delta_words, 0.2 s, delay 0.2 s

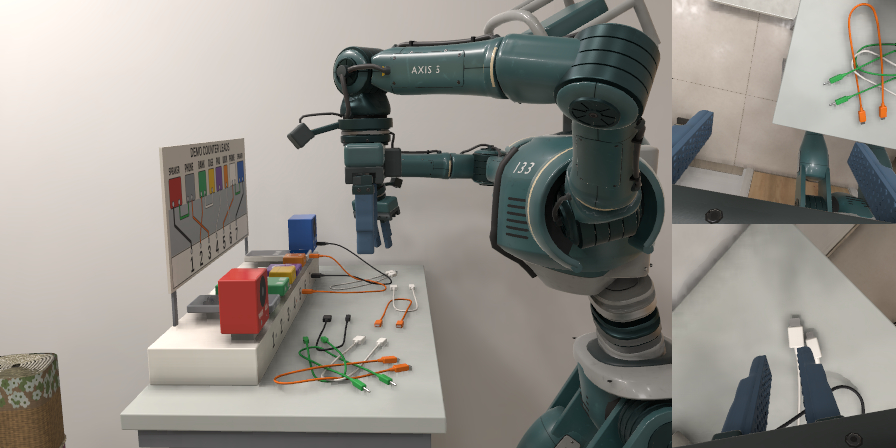R 110 306 1781, 18 96 23, 79 0 -62, 23. L 37 148 909, 0 100 0, 9 0 100, 110. Base. Camera 392, 0 14 99, 100 3 0

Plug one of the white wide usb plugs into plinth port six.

R right 0 L right 0 B503516500
